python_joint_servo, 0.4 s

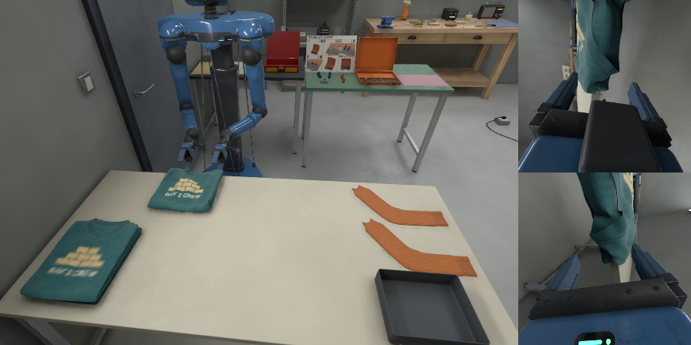R joints -24 -16 108 -47 -30 140, 520 -106 -4, 95 2 -31, 31 1 95, 94. L joints -29 -15 107 -51 -32 -35, 516 78 -4, 95 -5 -31, -31 2 -95, 94. Torso joints 546. Base. Camera 1681 495 907, -78 -13 -62, -14 99 -3
right.servo_j([-0.428, -0.287, 1.892, -0.823, -0.531, 2.452])
right.gripper.move(0.094)
left.servo_j([-0.511, -0.270, 1.875, -0.894, -0.567, -0.611])
left.gripper.move(0.094)
torso.move(0.546)
base.move(0.000, 0.000, 0.000)

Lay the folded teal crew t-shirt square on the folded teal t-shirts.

right.servo_j([-0.359, -0.160, 1.780, -0.729, -0.486, 2.342])
left.servo_j([-0.432, -0.144, 1.766, -0.780, -0.520, -0.740])
